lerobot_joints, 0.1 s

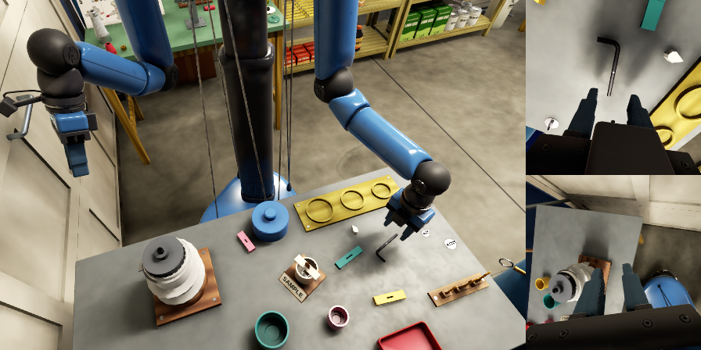R joints 14 -7 143 0 -111 -146, 404 -298 1135, 41 -11 -90, -70 -68 -24, 27. L joints 37 2 85 0 -87 -87, 371 437 860, 0 0 -100, -76 -65 0, 44. Torso joints 832. Base. Camera 779 124 1620, -60 -6 -80, -6 100 -3
{"right_j1.pos": 14.3, "right_j2.pos": -6.7, "right_j3.pos": 143.3, "right_j4.pos": -0.1, "right_j5.pos": -111.5, "right_j6.pos": -145.8, "right_grip.pos": 29, "left_j1.pos": 37.4, "left_j2.pos": 2.0, "left_j3.pos": 85.4, "left_j4.pos": 0.1, "left_j5.pos": -87.3, "left_j6.pos": -86.8, "left_grip.pos": 46, "t1.pos": 832.0, "forward.pos": 0.0, "left.pos": 0.0, "turn_left.pos": 0.0}

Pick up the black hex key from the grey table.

{"right_j1.pos": 14.3, "right_j2.pos": -6.6, "right_j3.pos": 143.3, "right_j4.pos": -0.1, "right_j5.pos": -111.5, "right_j6.pos": -145.9, "right_grip.pos": 29, "left_j1.pos": 37.3, "left_j2.pos": 2.2, "left_j3.pos": 84.6, "left_j4.pos": 0.1, "left_j5.pos": -86.7, "left_j6.pos": -86.7, "left_grip.pos": 36, "t1.pos": 832.0, "forward.pos": 0.0, "left.pos": 0.0, "turn_left.pos": 0.0}
